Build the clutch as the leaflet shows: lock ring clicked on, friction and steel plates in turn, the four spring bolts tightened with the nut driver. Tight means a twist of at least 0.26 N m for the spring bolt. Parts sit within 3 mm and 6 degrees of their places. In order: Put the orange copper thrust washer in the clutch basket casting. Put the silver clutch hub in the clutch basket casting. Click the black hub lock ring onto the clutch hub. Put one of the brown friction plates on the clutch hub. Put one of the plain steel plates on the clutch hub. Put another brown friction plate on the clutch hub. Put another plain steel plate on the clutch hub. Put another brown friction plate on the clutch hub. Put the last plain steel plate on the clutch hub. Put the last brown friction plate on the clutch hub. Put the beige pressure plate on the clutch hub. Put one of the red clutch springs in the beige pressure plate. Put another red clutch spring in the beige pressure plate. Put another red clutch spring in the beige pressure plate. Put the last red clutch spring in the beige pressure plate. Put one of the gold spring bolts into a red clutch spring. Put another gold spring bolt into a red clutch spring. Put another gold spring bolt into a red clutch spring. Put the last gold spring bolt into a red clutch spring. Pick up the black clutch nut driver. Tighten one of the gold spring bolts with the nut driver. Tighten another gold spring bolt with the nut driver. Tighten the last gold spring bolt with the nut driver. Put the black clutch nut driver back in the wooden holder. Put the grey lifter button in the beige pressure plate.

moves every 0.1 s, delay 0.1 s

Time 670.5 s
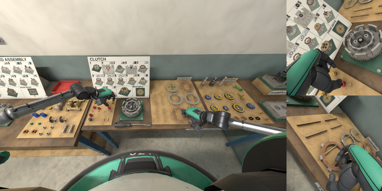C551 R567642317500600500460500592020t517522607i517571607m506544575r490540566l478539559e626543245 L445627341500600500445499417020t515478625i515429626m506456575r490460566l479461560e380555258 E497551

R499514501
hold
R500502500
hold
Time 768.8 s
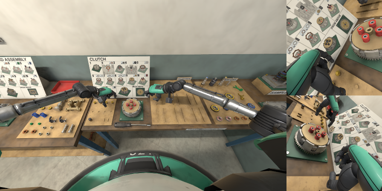C551 R512629350483598508411481541015t517526606i517568608m506543574r490540566l479539560e601569280 L443632348501600500448500415050t515499624i515411624m506457574r490460566l478461560e382555263 E497551

L498510511501497500500t501489484i501510488
L499506507t501490487i502510494
L500502502t501489494i501509499
Lt501490498i501505500
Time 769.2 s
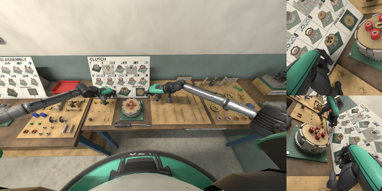C551 R512629350483598508411481541015t517526606i517568608m506543574r490540566l479539560e601569280 L442636352501600500451501413026t516483607i517427608m506457574r490460566l478461560e385557266 E497551

Lt500496500i500503500
hold
Lt500501500
Lt500499500
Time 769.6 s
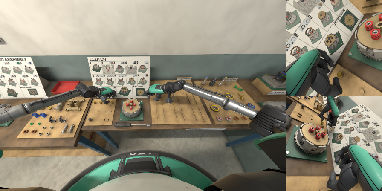C551 R512629350483598508411481541015t517526606i517568608m506543574r490540566l479539560e601569280 L442636352501600501451501413018t517477607i517431608m506457574r490460566l478461560e385557266 E497551

L500501500t500500499i500502499
L499510501t500499500i500501500
L498519502500499500500t500498499i500502499
L499521502t500496499i500503499m500500498r500500498l501500498
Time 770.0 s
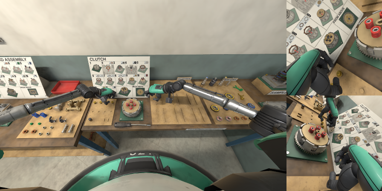C551 R512629350483598508411481541015t517526606i517568608m506543574r490540566l479539560e601569280 L441639353500600500451501413017t517476606i517432607m506457574r490460566l478461560e385558266 E497551

L500518501t500499500i500499500m500500501r500500501l501500500
L500510500m500500501r500500501
Lr500500501l500500501
hold
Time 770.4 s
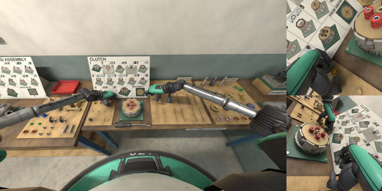C551 R512629350483598508411481541015t517526606i517568608m506543574r490540566l479539560e601569280 L441645353501600500452501412015t517475606i517432607m506457574r490460566l479461560e388561267 E497551

Lt501498500i500502500
L500500500t501495500i501504500
hold
Li500504500
Lt500498500i500504500
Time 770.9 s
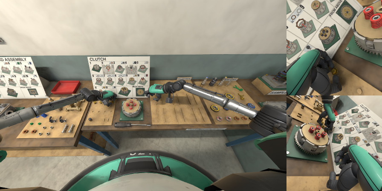C551 R512629350483598508411481541015t517526606i517568608m506543574r490540566l479539560e601569280 L441645353501600501452501412009t518471606i518435607m506457574r490460566l479461560e388561267 E497551

Li500504500
Lt500498500i501504500
Lt500497500i500500501
Lt500500499i500501499m500500499l500500499
Lt500498498i500503498m500500497r500500497l501500497
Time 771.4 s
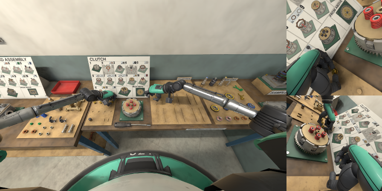C551 R512629350483598508411481541015t517526606i517568608m506543574r490540566l479539560e601569280 L441645353501600501452501412006t518468607i518438608m506457574r490460566l479461560e388561267 E497551

hold
Lt501497499i501504499m500500497r500500497
Lm500500497r500500497l501500497
Lm500500497
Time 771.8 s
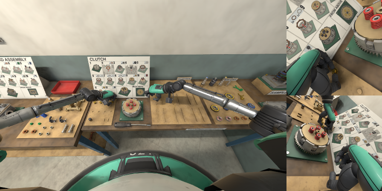C551 R512629350483598508411481541015t517526606i517568608m506543574r490540566l479539560e601569280 L441645353501600501452501412005t518468606i518439607m506457570r490460563l479461556e387561267 E497551

Lm500500497r500500497
L500500499t500498499m500500497r500500497l500499498
L500493500
L502483500m500500497r500499498
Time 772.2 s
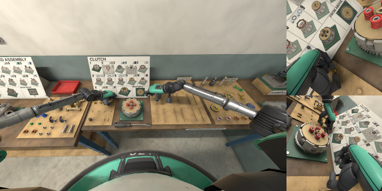C551 R512629350483598508411481541015t517526606i517568608m506543574r490540566l479539560e601569280 L441645353500600501452501412004t518467606i519439608m506457567r490460560l479461554e387561267 E497551

L509471497t500497499i500505498m500499498l500499499
L519466493
L530467490
L538472488499500501500r500499499e503496507
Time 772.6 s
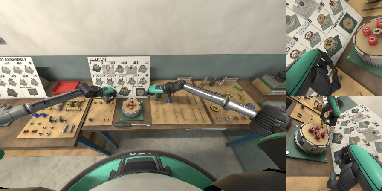C551 R512629350483598508411481541015t517526606i517568608m506543574r490540566l479539560e601569280 L449631351501600501452501412005t518468606i518440608m506456565r490459558l479459553e385558266 E497551

L543478486499499501500
L545482485500496500500
L546490484500491500500
L547495483500487500500
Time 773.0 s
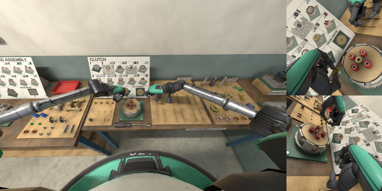C551 R512629350483598508411481541015t517526606i517568608m506543574r490540566l479539560e601569280 L465624345500600501456501410005t518468606i518440608m506456565r490459558l479459552e388559269 E497551

L548498483500485500500
L545500485500485500500e531521518
L529500491500491500500
L511500496
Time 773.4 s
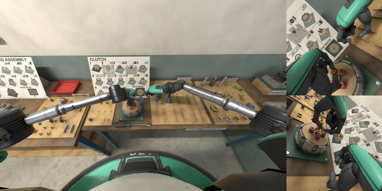C551 R512629350483598508411481541015t517526606i517568608m506543574r490540566l479539560e600569280 L484623339500600501475501403005t518468606i518440608m506456565r490459558l479459552e399568276 E497551

hold
L498500499500500500500
L499501500
L499505500500500499500
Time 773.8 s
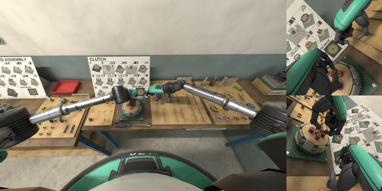C551 R512629350483598508411481541015t517526606i517568608m506543574r490540566l479539560e601569280 L485623338500600501476501403005t518468606i518440608m506456565r490459558l479459552e401569277 E497551

L499509501
L498509501
L499506500
hold
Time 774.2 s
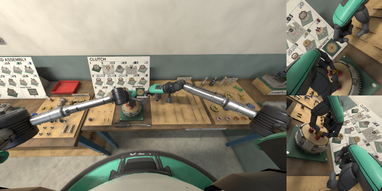C551 R512629350483598508411481541015t517526606i517568608m506543574r490540566l479539560e601569280 L484627339501600501476501403005t518468606i518440608m506456565r490459558l479459552e401570276 E497551

L500501499
hold
hold
L500501500t500491496i502510495m500500501r499499501
L500503500t501490496r500500501
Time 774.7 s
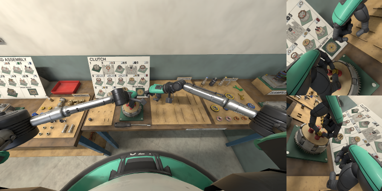C551 R512629350483598508411481541015t517526606i517568608m506543574r490540566l479539560e601569280 L484627339501600501476501403005t518468606i518440608m506456565r490459558l479459552e401570276 E497551

Lt500497499i500504499r500500501
Lt500501500i500499500m500500499r500500499
Lt500502500i500498500m500500499r500500499
Lt500503501i500497500
Lt500503500i499497500
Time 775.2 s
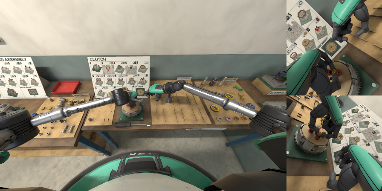C551 R512629350483598508411481541015t517526606i517568608m506543574r490540566l479539560e601569280 L484628339501600501476501403006t518468606i518439608m506456565r490458558l479459552e401570276 E497551

Lt500505501i499494500m500500502r500501501l500500501
Lt499504500m500501505r500501504l500502503
Lm500501507r500501504
Li500499500m500500506l500501505
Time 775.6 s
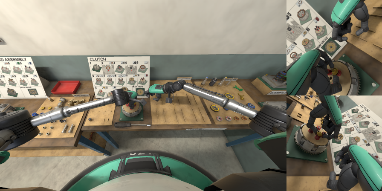C551 R512629350483598508411481541015t517526606i517568608m506543574r490540566l479539560e601569280 L484628339501600501476501403013t518473607i517433608m506456567r490459559l479460553e401570276 E497551

Lt500500499m500500504r500500502
Lm500500503r500500502
Lr500500502l501500502
Lr500500502
